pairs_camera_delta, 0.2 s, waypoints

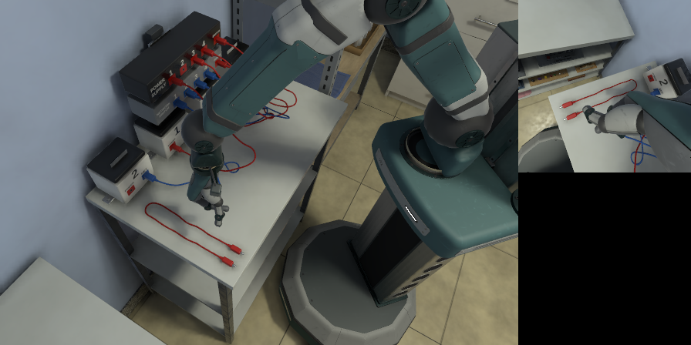R -75 75 815, 56 51 65, -82 26 50, 0, tips 60 54 111, 21 46 121, 6 40 64. Base. Camera 841, 5 -56 -82

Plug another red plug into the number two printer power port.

position x=+6 y=+55 z=+49 rotation rx=-1.3 ry=+13.8 rz=+20.9 index index_x=+0 index_y=+1 index_z=+0 middle middle_x=+0 middle_y=+0 middle_z=+0 | base forward=+0 left=+0 turn_left=+0.0
